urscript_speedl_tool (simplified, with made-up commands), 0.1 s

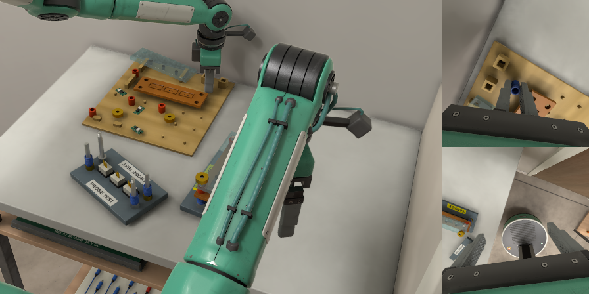R 108 617 565, 0 100 0, 15 0 -99, 110. L 11 882 1179, -1 100 0, 0 0 -100, 16. Base. Camera 917, 3 68 73, 100 -5 0

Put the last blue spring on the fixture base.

right: speedl(in_tool([0.000, 0.000, 0.000, 0.00, 0.00, 0.00]), a=5)
right: rq_move(0)
left: speedl(in_tool([-0.085, 0.101, -0.129, 0.00, 0.04, 0.01]), a=5)
left: rq_move(225)
set_base([0.000, 0.000, 0.00])
